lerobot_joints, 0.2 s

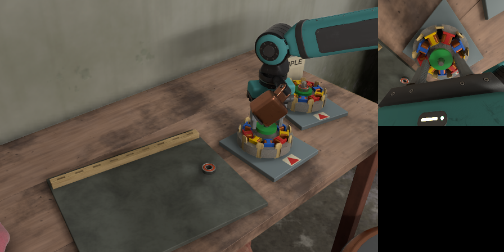R joints 48 -5 117 0 67 -132, 410 -391 82, 0 0 -100, -99 10 0, 62. Camera 855 439 710, -22 -79 -57, -96 26 0
{"j1.pos": 48.3, "j2.pos": -4.5, "j3.pos": 117.1, "j4.pos": 0.0, "j5.pos": 67.3, "j6.pos": -132.4, "grip.pos": 56}

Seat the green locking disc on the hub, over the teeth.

{"j1.pos": 48.3, "j2.pos": -4.7, "j3.pos": 116.6, "j4.pos": 0.0, "j5.pos": 68.1, "j6.pos": -132.4, "grip.pos": 56}
